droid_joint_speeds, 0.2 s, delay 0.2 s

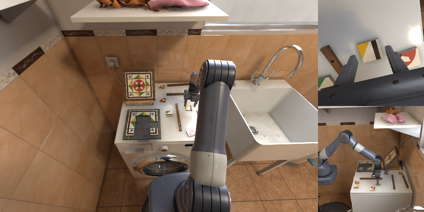R joints 15 57 65 0 58 -6, 601 -139 38, 0 1 -100, -16 -99 -1, 56. Torso joints 538. Base. Camera 20 144 711, 66 -7 -75, -11 -99 0

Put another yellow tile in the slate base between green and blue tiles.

[-0.01, 0.01, 0.00, 0.00, -0.01, 0.01, 0.49, 0.000, 0.000, 0.000, 0.00]
